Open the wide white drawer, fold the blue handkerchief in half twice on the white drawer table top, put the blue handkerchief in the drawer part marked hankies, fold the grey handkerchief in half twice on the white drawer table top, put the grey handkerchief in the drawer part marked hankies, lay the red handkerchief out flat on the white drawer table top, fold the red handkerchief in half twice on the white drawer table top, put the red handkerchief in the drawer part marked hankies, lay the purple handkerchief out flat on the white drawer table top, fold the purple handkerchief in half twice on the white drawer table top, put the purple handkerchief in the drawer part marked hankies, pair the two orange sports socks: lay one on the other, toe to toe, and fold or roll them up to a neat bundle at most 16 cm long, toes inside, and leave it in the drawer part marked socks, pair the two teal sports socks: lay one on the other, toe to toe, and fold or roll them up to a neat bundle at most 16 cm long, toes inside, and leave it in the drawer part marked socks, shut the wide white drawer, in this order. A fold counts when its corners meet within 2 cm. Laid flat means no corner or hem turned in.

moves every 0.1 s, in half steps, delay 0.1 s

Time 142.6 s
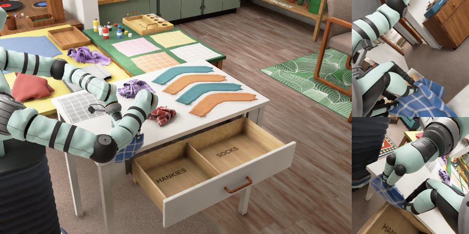C533 R464730561511598482447521582000t513530605i514542605m505538552e442685483 L450730552513598482447522582000t511469605i515459605m505462553e372687622

R494534504479500485500 L492536503478500487500
R494534504479500485500 L491534504478500487500
R491530504479500488500 L491530504480500486500
R491522504483500489500 L491522504484500487500e482540478
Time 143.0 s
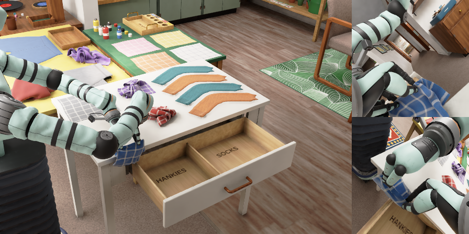C533 R464738561520592467450539578000t513530605i514542605m505538552e442685489 L449737552522592467451539578000t511469605i515459605m505462553e365700621

R489516508487500491500 L489516508487498491500e487526485
R487512513492500494500 L486512515492498494500
R484510519494498495500 L481508520494500495500
R479508523494500495500 L479508525496500496500
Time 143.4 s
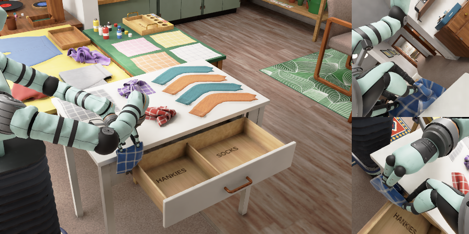C533 R463742563526587458453549573000t513530605i514542605m505538552e441686495 L449741554529586458454551573000t511469605i515459605m505462553e359707621

R475506528494500495500 L477506529496500496500
R476504530496500496500 L476506530496500496500
R475506532496500496500 L475506532493500496500
R472506533496500496500 L472506533493500496500
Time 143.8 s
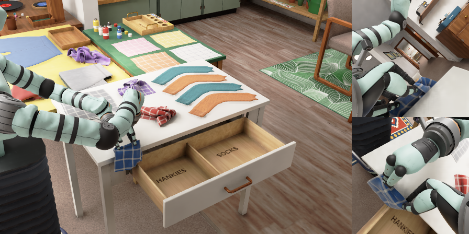C533 R459743569529584454454554570000t513530605i514542605m505538552e440686502 L445743560531583455455555571000t511469605i515459605m505462553e353712624

R473504531496500496500 L475506532495500497500
R477504529496500496500 L477506529496500498500
R478504527 L477506529
R477504524498500499500 L478506527499500497500
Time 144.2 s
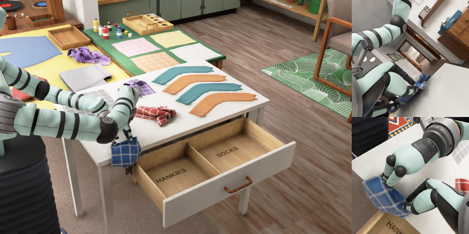C533 R455745576531581450456559568000t513530605i514542605m505538552e438686510 L440744567533580451457559568000t511469605i515459605m505462553e346716626

R476502526 L479504525
R478502527 L478504527
R478502527 L477504529500500500500
R476502526499500497500 L479504530498500499500
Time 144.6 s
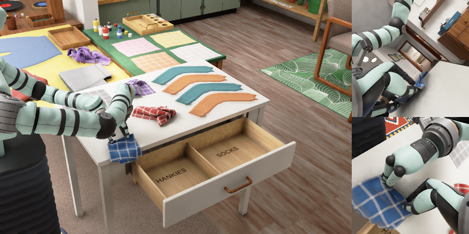C533 R450746582531580449456559567000t513530605i514542605m505538552e436687517 L436746573534580450458560567000t511469605i515459605m505462553e341718629

R476502526 L478504527
R476502526 L477506529
R476502526 L477504529500500500500
R476502526 L477504529
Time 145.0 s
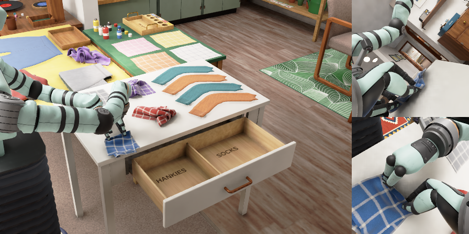C533 R446747590532580449457560567000t513530605i514542605m505538552e432687525 L431747581535579449458561567000t511469605i515459605m505462553e334719633

R476502526498500499500 L477504529498500499500
R475500528 L477502529
R477498524 L479502525
R481498515501498498500 L485500517
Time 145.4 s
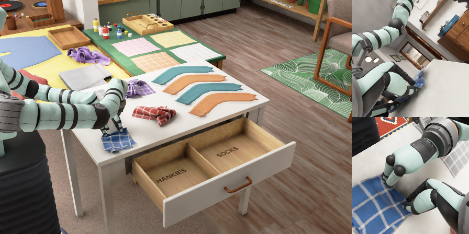C533 R442747596532579448457561566000t513530605i514542605m505538552e428686532 L427747587535578449458562566000t511469605i515459605m505462553e330719635

R488498505 L491502509
L495502502
L496500498500500500500
hold
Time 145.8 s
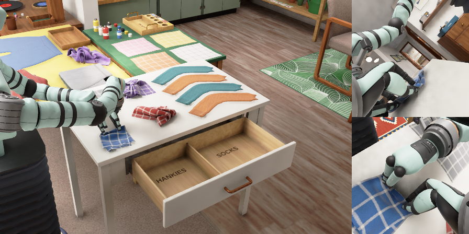C533 R440747599533579448457562566000t513530605i514542605m505538552e426686535 L425748590535578449458562566000t511469605i515459605m505462553e328719636

R495498493
Rt501516494i503485493m500500501 Lt503483494i502515493m500500501
R495494493500502500500t501507497i501497498m500499504 L499496497501500503500t503493497i500504497m500501504
R496492496t500496499i499511500m500498507 Lt502505499i498488501m500502508
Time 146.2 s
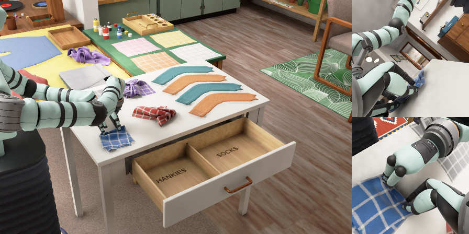C533 R439747599533579448457562566000t513530604i514542605m505537554e426686535 L425747590535578448458562566000t511469605i515458605m505462554e328719636

R496494496t500492500i499515500m500500505 L499496497501500503500t502509500i498486500m500500506
R494494495501500498500t499490501i498515500m500501504 L499496497t502511500i498485500m500500503
R494494495t499494500i499508500m500501503 L499494497t500506501i499492500m500500502
R496494496t500498500i500502500m500500502 Lt500502500i500497500m500500502
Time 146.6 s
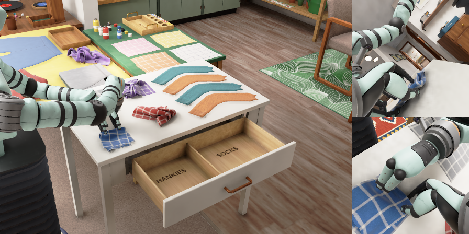C533 R439746599533579448458562566011t513523604i513557605m505537559e426686535 L425746590534579448457562566011t513477604i513444605m505463560e329718636

R493494496i500499500m500500502 L496496498
R493494496 L496496500i500501500m500500502
R495494497m500500501 L495496502
R495494497 L495496502
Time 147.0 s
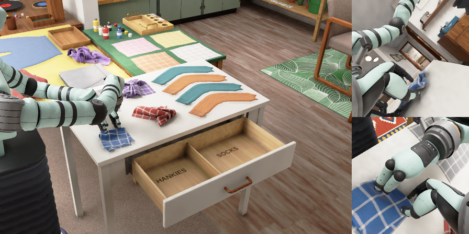C533 R439746600533579448458562566012t513522604i513557605m505537562e426685535 L425746591534579448457562566012t513478604i513443605m506463562e328718637

R493494496 L495498502
L496498500
hold
hold
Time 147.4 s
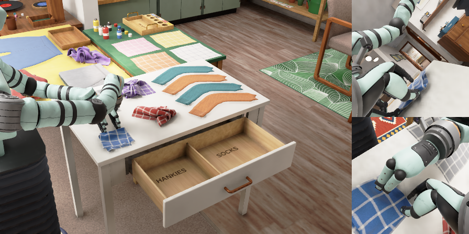C533 R439745601533579448458562566012t513522604i513557605m505537562e425685536 L425745592534579448457562566012t513478604i513443605m506463563e328718638

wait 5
R493494501504500502500 L494498504504500502500
R487492509505500503500 L487494512504500504500
R484488514508500506500 L482490518508500506500
R487486513512500508500 L482488518510500507500
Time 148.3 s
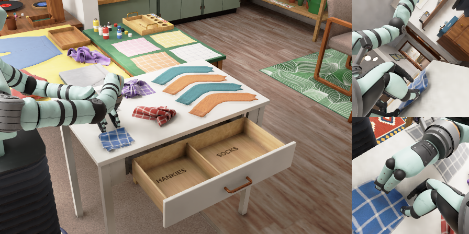C533 R438744602532580449457560567012t513522604i513557605m505537562e425685536 L424744593532580450456560567012t513478604i513443605m506463563e327717639

R490484506514500507500 L487486509513500509500
R496482498518500509500 L489486499517502511500
R503480490522498513500 L494482490522502513500
R507480486527500518500 L497480483525500517500
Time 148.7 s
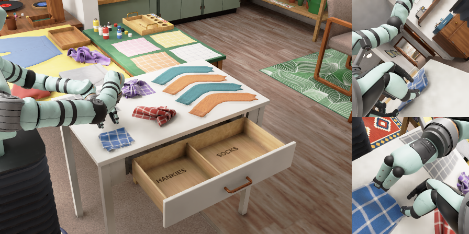C533 R436742606527587458453550573012t513522604i513557605m505537562e427685534 L421742596527587458453550573012t513478604i513443605m506463563e326711645

R512478481527500518500 L499478475527500518500
R516476477527500518500 L502476470529502519500
R521476470527500518500 L504476464529500519500
R526476466525500517500 L505476458525500517500
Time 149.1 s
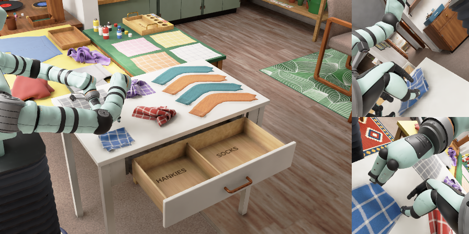C533 R439737603515596477448528581012t513522604i513557605m505537562e433688522 L421737593515596476448528581012t513478604i513443605m506463563e335699651

R522480469520500514500 L505480462521500512500
R516486477513500509500 L504484470515500510500
R507494486507500504500 L499492484
L496498494
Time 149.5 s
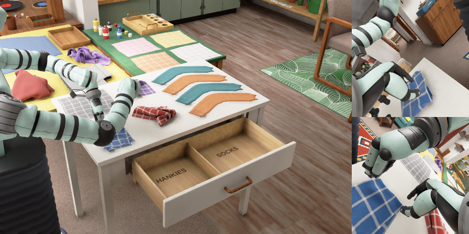C533 R444733598505600492446510583012t513522604i513557605m505537562e436692512 L422733586505600492446510584012t513478604i513443605m506463563e346689649

hold
hold
hold
R497498496
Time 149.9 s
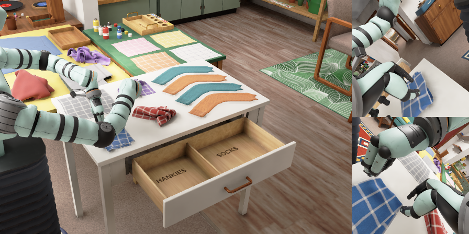C533 R444733598505600493446509583012t513522604i513557605m505537562e436692511 L422733585504600492446509584012t513478604i513443605m506463563e347689649

hold
hold
R496498498
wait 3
R504506487502500501500t500494500i500506500 L497504483502500501500t500496500i500505500
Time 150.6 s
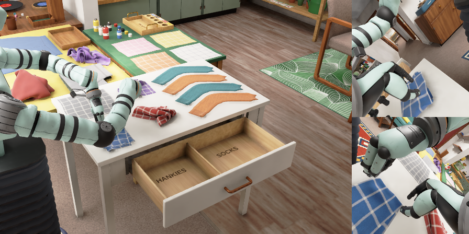C533 R444733598505600493446509583012t513522604i513557605m505537562e436692511 L422733585504600492446509584012t513478604i513443605m506463563e347689649

R515514479504500502500 L496510467504500502500
R524522470505502503500 L497514452505500503500t500496500i500505500
R528526467505502503500 L497518443507500504500t500496500i501505500
R525526468504500504500 L496520445507500504500i501505500
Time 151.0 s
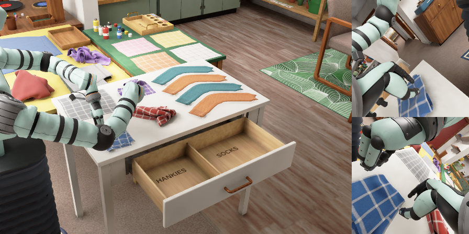C533 R447736594504600495446506584020t513517604i513562605m505537562e436694507 L422735579503600494446507584006t513474604i513448605m506463563e350690646

R521524470504500504500 L496520453505500503500t500497500i501505500
R517524479505500503500 L498520463505500503500t500496500i500505500
R510522485505500503500 L498520472506500501500t500496500i500505500
R503518490 L497520483t500496500i501505499
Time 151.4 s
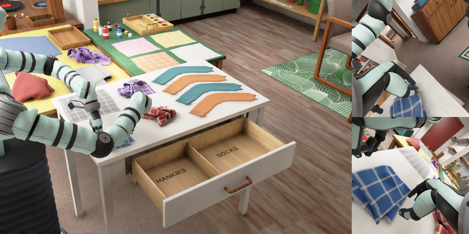C533 R453742589500600499446500584021t513516604i513563605m505537562e435698503 L423740569500600499446501584000t513470604i514454606m506463563e358692639

R501516494 L496520489502500501500t500496500
R498516495 L498520490t500496500
R497516496 L499522493t500495500i500501500
R497514496 L498522495t500497499i500503499m500500499
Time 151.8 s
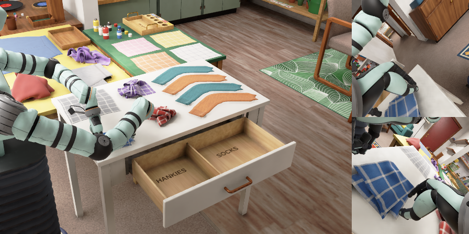C533 R454746588499600500446500584021t513516604i513563605m505537562e434700503 L423744566500600501446499584000t513467605i514457605m506463563e358694636

R497512496 L497522496t500496498i500505498m500500497
R497508496 L499516497t500495498i501506498
R496504498 L498512499m500500497
Lm500500497
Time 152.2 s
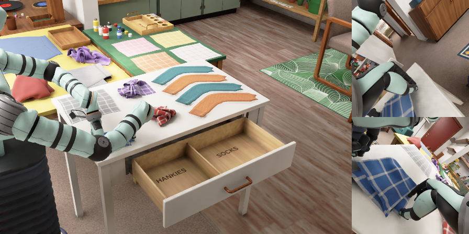C533 R454749587499600500446500584021t513516604i513563605m505537562e433701503 L424748566500600501446499584000t513466604i514457605m506463560e358696635

hold
hold
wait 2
R496500498 L494500499t501496499
hold
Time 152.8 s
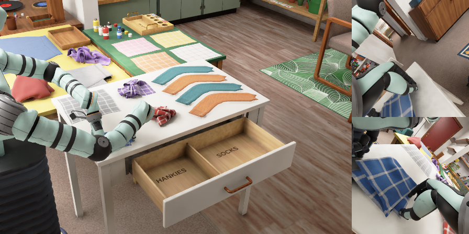C533 R454749587499600500446500584021t513516604i513563605m505537562e433701503 L424749566500600501446499584000t513466604i514457605m506463558e358696635

hold
Lt500496498
Li500504498
hold
R496500498 Li501503499
Lt500497499
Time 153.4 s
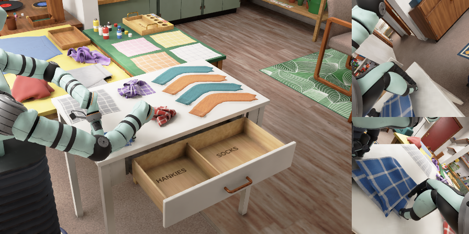C533 R454749588499600500446500584021t513516604i513563605m505537562e433701503 L424749566500600501446499584000t512466604i514457605m506463558e358696635

R495500497
hold
R496502498
hold
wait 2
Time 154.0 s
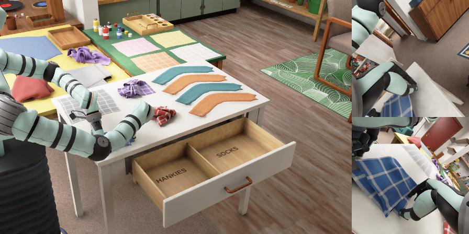C533 R454749588499600500446500584021t513516604i513562605m505537562e433701504 L423749566500600501446499584000t512466604i515457605m506463558e358696635

Ri500500501
hold
Rt500501501
hold
Ri499501500
R497502496 L497502501
Rt500500499 L500502500
R496500498 L503500499
L504500500
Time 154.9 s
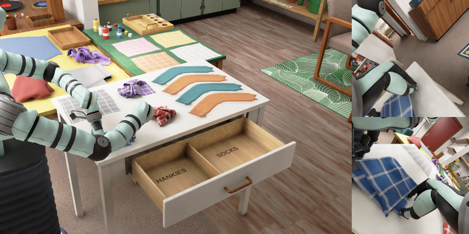C533 R454749588500600500446500584021t513516605i512562606m505537562e433701504 L424749566500600501446499584000t512466604i515457605m506463558e358696635

Ri500501500 L504500502
R495502497i500501499 L502500501
L503500499
L503500499
